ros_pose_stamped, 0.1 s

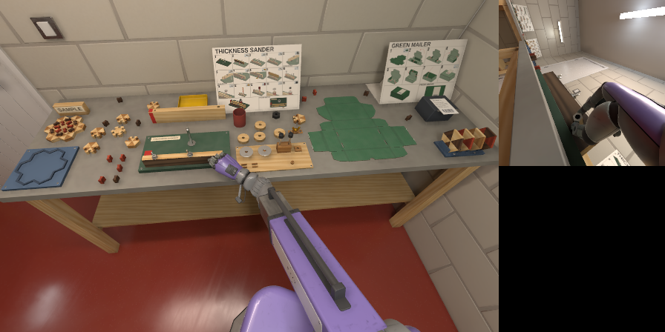R 524 528 45, 49 77 -41, -27 59 76, 0, tips 16 33 122, 16 63 122, 6 33 76, -8 29 69, -18 30 61. Base. Camera 26 197 781, 57 20 -80, 33 -94 0
pose: {position: {x: 0.5236, y: 0.5283, z: 0.0450}, orientation: {x: -0.002, y: 0.841, z: 0.455, w: 0.293}}
gripper: {position: 0.0003}
thumb: {thumb_x: 0.0158, thumb_y: 0.0327, thumb_z: 0.1225}
index: {index_x: 0.0163, index_y: 0.0630, index_z: 0.1224}
middle: {middle_x: 0.0065, middle_y: 0.0329, middle_z: 0.0759}
ring: {ring_x: -0.0081, ring_y: 0.0291, ring_z: 0.0687}
little: {little_x: -0.0176, little_y: 0.0304, little_z: 0.0606}
base: {forward: 0.0000, left: 0.0000, turn_left: 0.000}

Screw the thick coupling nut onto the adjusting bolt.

pose: {position: {x: 0.5228, y: 0.5298, z: 0.0449}, orientation: {x: -0.033, y: 0.860, z: 0.399, w: 0.315}}
gripper: {position: 0.0015}
thumb: {thumb_x: 0.0158, thumb_y: 0.0317, thumb_z: 0.1225}
index: {index_x: 0.0161, index_y: 0.0639, index_z: 0.1224}
middle: {middle_x: 0.0065, middle_y: 0.0329, middle_z: 0.0755}
ring: {ring_x: -0.0089, ring_y: 0.0291, ring_z: 0.0689}
little: {little_x: -0.0172, little_y: 0.0304, little_z: 0.0603}
